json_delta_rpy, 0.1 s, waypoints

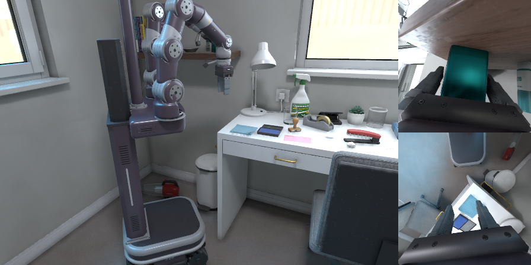R 355 -65 988, 1 0 -100, -8 100 0, 52. L 499 367 1193, 81 14 -57, -17 99 1, 94. Camera -105 -1194 1252, 26 89 -37, 96 -29 -3

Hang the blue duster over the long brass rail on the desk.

{"right": {"position": {"x": 33.2, "y": -5.1, "z": -36.0}, "rotation": {"roll": 0.6, "pitch": -2.4, "yaw": 12.7}, "grip": 0.42}, "left": {"position": {"x": -10.6, "y": -1.7, "z": 9.0}, "rotation": {"roll": -0.2, "pitch": -0.2, "yaw": 0.0}}}
